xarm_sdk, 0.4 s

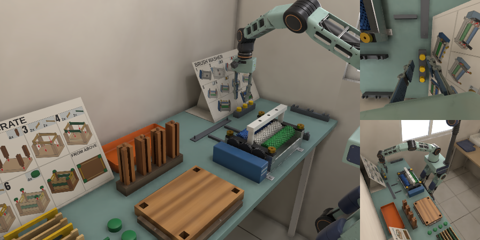R 636 -136 115, -2 0 -100, 97 25 -2, 40. Base. Camera -48 1045 654, 60 -66 -45, -74 -68 0
arm.set_servo_cartesian([635.6, -135.6, 114.7, -178.8, -0.5, 104.4])
arm.set_gripper_position(247)
base.move(0.0, 0.0, 0.0)

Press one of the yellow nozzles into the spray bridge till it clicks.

arm.set_servo_cartesian([641.4, -139.3, 87.1, -180.0, 0.2, 104.5])
